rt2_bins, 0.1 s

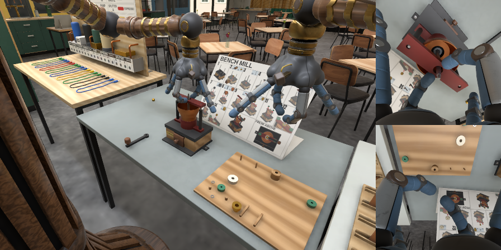R 499 -369 1049, 0 0 -100, 71 71 0, 18, tips 0 -19 163, 146 0 157, 0 19 162, -146 0 158. L 520 11 979, -2 2 -100, -100 0 2, 26, tips 0 22 162, 125 0 173, 0 -23 162, -127 0 173. Base. Camera -72 -517 1343, 64 57 -52, 67 -74 0

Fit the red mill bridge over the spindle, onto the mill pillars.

0 128 128 128 128 128 128 232 128 128 128 128 128 128 128 128 128 128 128 128 128 128 126 129 129 128 241 128 128 128 128 128 128 128 128 128 128 128 128 128 128 128
